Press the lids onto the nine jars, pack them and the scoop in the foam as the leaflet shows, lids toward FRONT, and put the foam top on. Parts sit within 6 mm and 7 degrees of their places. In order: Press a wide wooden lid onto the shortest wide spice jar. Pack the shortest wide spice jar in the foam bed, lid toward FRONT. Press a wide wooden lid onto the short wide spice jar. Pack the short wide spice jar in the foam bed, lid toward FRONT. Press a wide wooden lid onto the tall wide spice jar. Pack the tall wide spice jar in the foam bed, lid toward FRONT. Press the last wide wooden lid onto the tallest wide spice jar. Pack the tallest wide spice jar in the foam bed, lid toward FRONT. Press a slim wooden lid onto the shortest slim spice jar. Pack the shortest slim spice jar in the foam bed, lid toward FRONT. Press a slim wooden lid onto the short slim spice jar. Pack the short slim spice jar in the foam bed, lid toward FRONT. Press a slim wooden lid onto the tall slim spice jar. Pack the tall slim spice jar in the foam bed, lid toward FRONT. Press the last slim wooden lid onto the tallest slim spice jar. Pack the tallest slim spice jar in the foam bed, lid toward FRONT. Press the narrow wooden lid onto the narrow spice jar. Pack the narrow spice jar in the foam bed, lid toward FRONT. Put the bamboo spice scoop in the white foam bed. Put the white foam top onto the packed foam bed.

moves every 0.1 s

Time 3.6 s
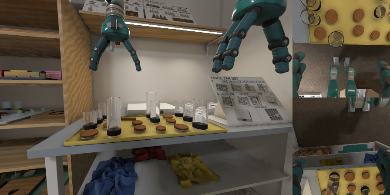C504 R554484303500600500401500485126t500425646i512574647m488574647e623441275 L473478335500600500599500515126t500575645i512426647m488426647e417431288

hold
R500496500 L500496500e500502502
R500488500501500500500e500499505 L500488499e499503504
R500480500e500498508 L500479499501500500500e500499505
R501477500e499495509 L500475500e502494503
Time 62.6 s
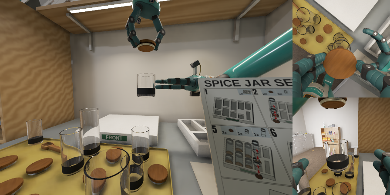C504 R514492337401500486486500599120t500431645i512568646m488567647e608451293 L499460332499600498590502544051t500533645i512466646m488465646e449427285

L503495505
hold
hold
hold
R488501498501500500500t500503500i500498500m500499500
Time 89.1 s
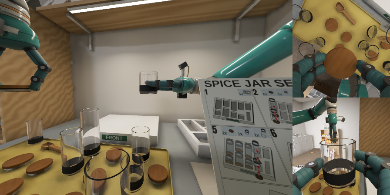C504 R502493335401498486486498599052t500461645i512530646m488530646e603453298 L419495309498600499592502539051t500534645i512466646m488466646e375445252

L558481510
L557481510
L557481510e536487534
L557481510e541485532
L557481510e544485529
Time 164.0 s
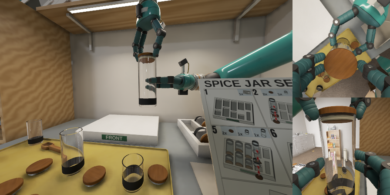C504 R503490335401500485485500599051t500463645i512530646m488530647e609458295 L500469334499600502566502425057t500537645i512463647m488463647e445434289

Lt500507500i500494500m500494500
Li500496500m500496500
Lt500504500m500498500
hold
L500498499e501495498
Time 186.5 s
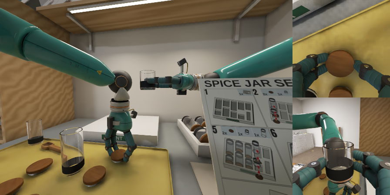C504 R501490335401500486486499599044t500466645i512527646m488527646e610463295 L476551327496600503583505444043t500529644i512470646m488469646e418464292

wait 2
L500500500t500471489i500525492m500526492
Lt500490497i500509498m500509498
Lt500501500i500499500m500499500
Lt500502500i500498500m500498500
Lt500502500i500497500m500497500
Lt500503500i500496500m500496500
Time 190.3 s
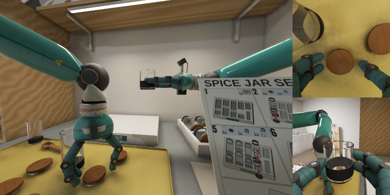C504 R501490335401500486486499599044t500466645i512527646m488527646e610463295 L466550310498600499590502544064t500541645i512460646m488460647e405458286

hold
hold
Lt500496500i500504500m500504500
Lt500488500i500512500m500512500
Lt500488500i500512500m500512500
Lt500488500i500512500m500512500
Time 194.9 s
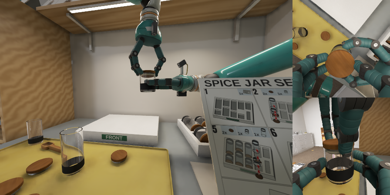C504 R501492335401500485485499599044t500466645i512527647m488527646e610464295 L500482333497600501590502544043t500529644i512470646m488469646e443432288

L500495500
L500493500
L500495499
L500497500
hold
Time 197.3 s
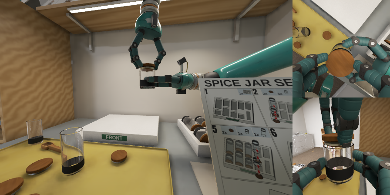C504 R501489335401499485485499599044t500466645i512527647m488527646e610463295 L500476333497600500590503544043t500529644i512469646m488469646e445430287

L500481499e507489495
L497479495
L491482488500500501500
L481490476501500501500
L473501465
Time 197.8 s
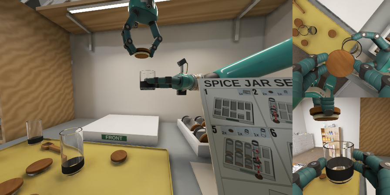C504 R501491335401500485485499599044t500466645i512527647m488527646e610463295 L494468326496600501590503544043t500529644i512469646m488469646e440424283

L470517461501499500500
L471532463501499501500
L476544470
L482550477e473513499
R500500500500500501500 L489555485e483517504
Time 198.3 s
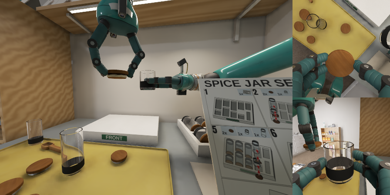C504 R501490335401500485485499599044t500466645i512527647m488527646e610463295 L482486310495600503589503545043t500529644i512469646m488469646e416426279

L495557493e493520509
L498560498
L499560499
L499560498
L498559498
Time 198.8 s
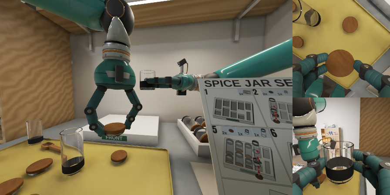C504 R501490335401499486486499599044t500466645i512527647m488527646e610464295 L480522307494600502589504545043t500529644i512469646m488469646e415440286

L498559497e505528512
L499557498e505527510
L500546499
L499535499
L499524500
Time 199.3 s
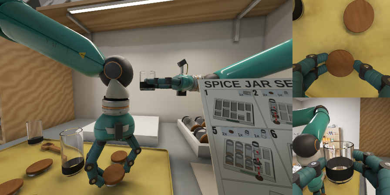C504 R501491335401499485485499599044t500466645i512527647m488527646e610464295 L479549306494600502589504545043t500529644i512469646m488469646e418455291

L500515500
L500508500
hold
hold
Lt500467487i500528491m500528491
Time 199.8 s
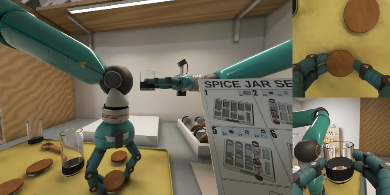C504 R501491335401499485485499599044t500466645i512527647m488527646e610464295 L479552307494600502589504545043t500529644i512469646m488469646e418458292

Lt500486496i500512497m500512497
Lt500501500i500499500m500499500
Lt500502500i500498500m500498500
Lt500502500i500497500m500497500
Lt500503500i500497500m500497500
Lt500508500i500492500m500492500
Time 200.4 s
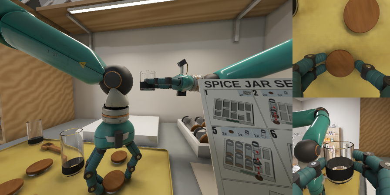C504 R501491335401499485486499599044t500466645i512527647m488527646e610464295 L479552307494600502589504545051t500533644i512465647m488465646e418458292

Lt500509501i500494500m500494500
Lt500506501
hold
L500499500
L500491500
L499480500
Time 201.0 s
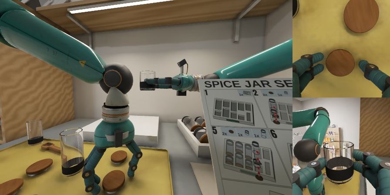C504 R501491335401499485486499599044t500466645i512527647m488527646e610464295 L479550307494600502589504545063t500541645i512460647m488460646e418457291

L486472498
L468469497500500499500
L456470496e457478475
L452472496499500499500e456479469
L451474495
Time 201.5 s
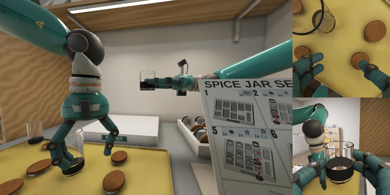C504 R501491335401499485485499599044t500466645i512527647m488527646e610464295 L462534305496600502590502545063t500541645i512460647m488460646e400446280

L450474495499500500500
L450474496499500500500
L450474496498500500500
L451475495
L453477496499500499500
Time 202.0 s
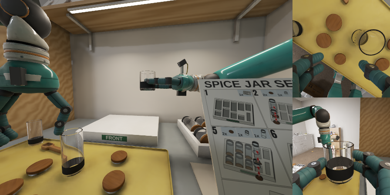C504 R501491335401499485485499599044t500466645i512527647m488527646e610464295 L434520302497600500590502544063t500541645i512460647m488460646e379442258

L462482497
L473487497
L485492499e496496488
L495497500
hold
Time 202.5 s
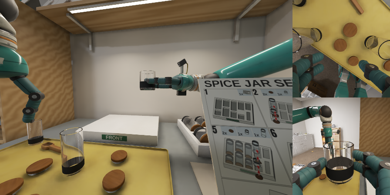C504 R501491335401499486486499599044t500466645i512527647m488527646e610464295 L422513300498600500590502544063t500541645i512460647m488460646e373441246

hold
L499511499499500500500
L498523498
L498537498
L499547499
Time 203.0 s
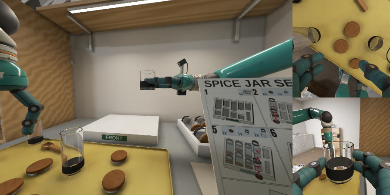C504 R501490335401499486486499599044t500466645i512527647m488527646e610464295 L421522300498600499590502544063t500541645i512460647m488460646e373444248

L500551500
L500549500e504516516
L500541499e504511513
L500530500
L500522500
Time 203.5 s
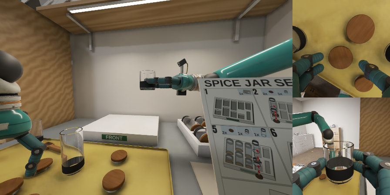C504 R501491335401499486486499599044t500466645i512527647m488527646e610464295 L421545300498600498590502544063t500541645i512460647m488460646e374452256

L500516500
L500509500
L500502500
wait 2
Lt500496500i500504500m500504500
Lt500488500i500512500m500512500
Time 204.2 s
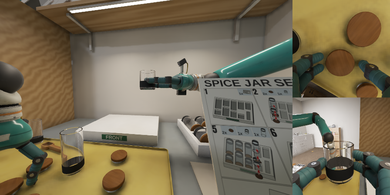C504 R501490335401499486486499599044t500466645i512527647m488527646e610464295 L421551300498600499590502544062t500540646i512461647m488461646e375454257

Lt500488500i500512500m500512500
Lt500488500i500512500m500512500
Lt500493498i500505499m500505499
Lt500477492i500516495m500516495
Lt500464484i500527491m500527491
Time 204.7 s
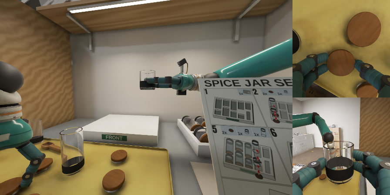C504 R501490335401499485486499599044t500466645i512527647m488527646e610464295 L421550300498600499590502544045t500531645i512469647m488469647e375454257

Lt500461482i500530489m500530489
L500498500t500461482i500532489m500532489
L501487500
L503473501
L513459504
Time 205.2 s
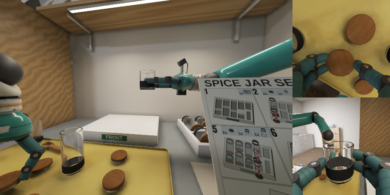C504 R501490335401499485485499599044t500466645i512527647m488527646e610464295 L422545300498600499590502544043t500530645i512469646m488469646e374452255

L523451507
L530448509e515477511
L533449510
L538452513
L543458514499499500500
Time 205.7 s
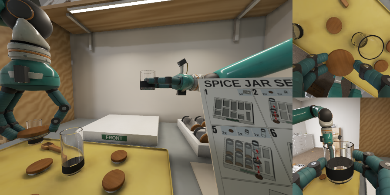C504 R501490335401499485485499599044t500466645i512527647m488527646e610464295 L438517305498600499590502544043t500530645i512469646m488469646e382441261

L546460514e534480526
L547461514500499500500e537479524
L547461514e538480521
L546461515500499500500
L546461515
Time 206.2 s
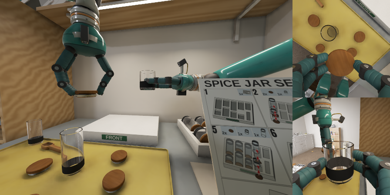C504 R501491335401499485485499599044t500466645i512527647m488527646e610464295 L464495314498600498589503546043t500530645i512469646m488469646e403430274

L546461514
L546461514
L547463515501499500500
L549469516e555489508
L550476516500499500500e557494506
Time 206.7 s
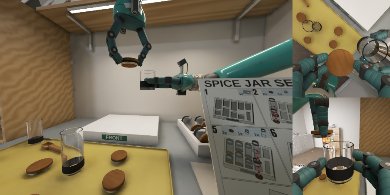C504 R501490335401499485485499599044t500466645i512527647m488527646e610464295 L490475322498600498588503547043t500530645i512469646m488469646e430423281

L541484513e548499504
L529490509
L514496505
L504498502
hold
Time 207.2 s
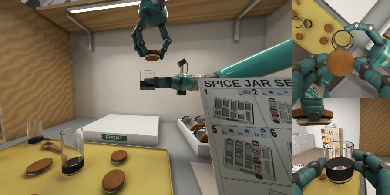C504 R501490335401499485485499599044t500466645i512527647m488527646e610464295 L504470326498600498588503548043t500530645i512469646m488469646e446423283

hold
L496506508
L493512516501500501500
L492517517
L494519513500500501500
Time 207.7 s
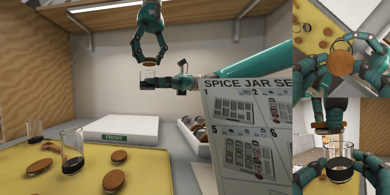C504 R501490335401499486486499599044t500466645i512527647m488527646e610464295 L502473331497600499588503548043t500530645i512469646m488469646e446426284

L497516507
L499512502
L500511500
L500513500
L500514500
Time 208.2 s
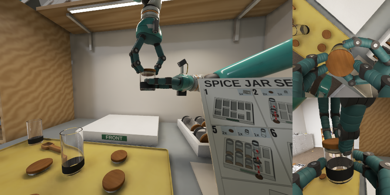C504 R501491335401499486486499599044t500466645i512527647m488527646e610464295 L500481333496600499588504548043t500529645i512469646m488469646e445429286

L500516500
L499514500
hold
hold
L500510499
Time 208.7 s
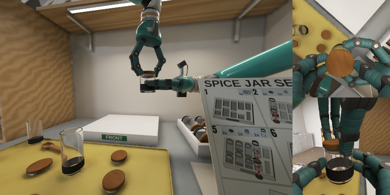C504 R501492335401500486486499599044t500466645i512527647m488527646e610464295 L500483333497600500588503548043t500529644i512469646m488469646e445430287

L500503499
L500495499
L500494500
L500496500500500500500
L500498500
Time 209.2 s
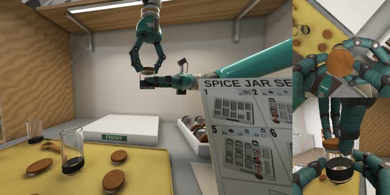C504 R501490335401499485485499599044t500466645i512527647m488527646e610463295 L500480333496600499588504548043t500529644i512469646m488469646e446429286

hold
hold
hold
hold
L500499500
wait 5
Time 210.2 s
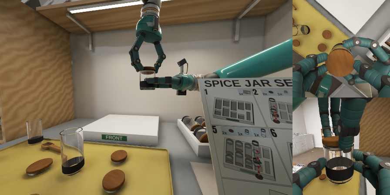C504 R501490335401499486486499599044t500466645i512527647m488527646e610464295 L500479333496600499588504548043t500529644i512469646m488469646e446429286

hold
hold
hold
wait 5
L500494500
L500487500
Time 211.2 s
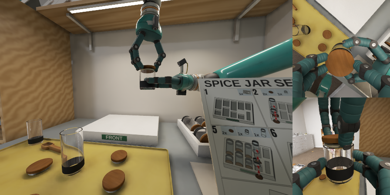C504 R501490335401499485485499599044t500466645i512527647m488527646e610464295 L500478333496600499588504548043t500529644i512469647m488469646e446428286

L500483500
L500481499
L500477494500499500500
L500480487500498500500
L500489470501495500500e483481489
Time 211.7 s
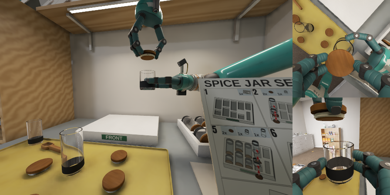C504 R501490335401499485485499599044t500466645i512527647m488527646e610464295 L500468329497600500587503550043t500529644i512469647m488469646e447424283

L500501453501493501500e473479486
L499514447501492501500e472485488
L499526451500493500500e476492492
L500541467500495500500
L500553482500497500500
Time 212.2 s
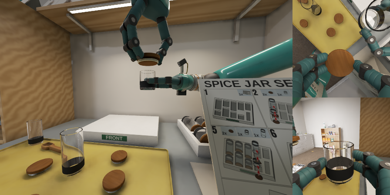C504 R501490335401499485485499599044t500466645i512527647m488527646e610464295 L500482306495600502580503560043t500529644i512469647m488469646e434418278

L500560490499498500500
L500561493
L501561494e504522514
L501560495500499500500e507521513
L501560496e509525514
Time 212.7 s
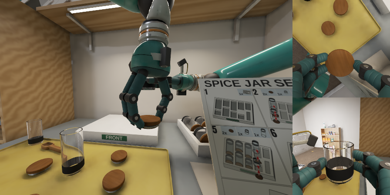C504 R501490335401499486486499599044t500466645i512527647m488527646e610464295 L501516302495600501579504562043t500529644i512469647m488469646e435429286

L500560497e510528514
L500560496e512529513
L501556497500499499500
L501547497
L500535499
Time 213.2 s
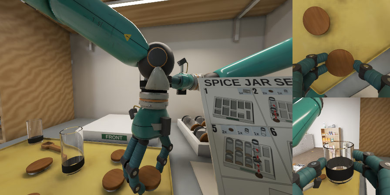C504 R501490335401499486486499599044t500466645i512527647m488527646e610463295 L501545301495600500578504562043t500529644i512469647m488469646e441445293

L500523500
L500515500
L500508500
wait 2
Lt500469487i500527492m500526492
Lt500487497i500511498m500510498
Lt500501500i500499500m500499500
Lt500502500i500498500m500498500
